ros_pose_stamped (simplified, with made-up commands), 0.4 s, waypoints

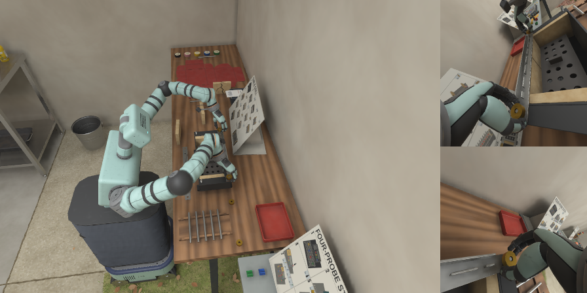R 576 -109 993, 0 -1 -100, 66 -75 0, 29, tips 12 18 105, 20 60 105, 6 60 105. L 574 231 993, -1 0 -100, -67 74 1, 26, tips 13 -21 104, 19 -59 105, 5 -59 105. Base. Camera 432 -904 2026, 9 69 -72, 99 -13 0
right_pose: {position: {x: 0.5762, y: -0.1086, z: 0.9932}, orientation: {x: 0.935, y: 0.355, z: -0.003, w: 0.003}}
right_gripper: {position: 0.0289}
right_thumb: {thumb_x: 0.0118, thumb_y: 0.0184, thumb_z: 0.1045}
right_index: {index_x: 0.0202, index_y: 0.0597, index_z: 0.1050}
right_middle: {middle_x: 0.0056, middle_y: 0.0600, middle_z: 0.1052}
left_pose: {position: {x: 0.5741, y: 0.2307, z: 0.9930}, orientation: {x: 0.358, y: -0.934, z: -0.002, w: 0.002}}
left_gripper: {position: 0.0259}
left_thumb: {thumb_x: 0.0130, thumb_y: -0.0206, thumb_z: 0.1039}
left_index: {index_x: 0.0194, index_y: -0.0588, index_z: 0.1049}
left_middle: {middle_x: 0.0049, middle_y: -0.0594, middle_z: 0.1047}
base: {forward: 0.0000, left: 0.0000, turn_left: 0.000}

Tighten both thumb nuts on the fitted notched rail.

right_pose: {position: {x: 0.5767, y: -0.1100, z: 0.9928}, orientation: {x: 0.695, y: 0.719, z: 0.000, w: -0.001}}
right_gripper: {position: 0.0295}
right_thumb: {thumb_x: 0.0119, thumb_y: 0.0181, thumb_z: 0.1045}
right_index: {index_x: 0.0202, index_y: 0.0607, index_z: 0.1050}
right_middle: {middle_x: 0.0056, middle_y: 0.0606, middle_z: 0.1052}
left_pose: {position: {x: 0.5746, y: 0.2289, z: 0.9936}, orientation: {x: 0.720, y: -0.694, z: -0.001, w: 0.001}}
left_gripper: {position: 0.0279}
left_thumb: {thumb_x: 0.0131, thumb_y: -0.0195, thumb_z: 0.1038}
left_index: {index_x: 0.0194, index_y: -0.0600, index_z: 0.1049}
left_middle: {middle_x: 0.0049, middle_y: -0.0589, middle_z: 0.1046}
base: {forward: -0.0001, left: 0.0000, turn_left: 0.000}
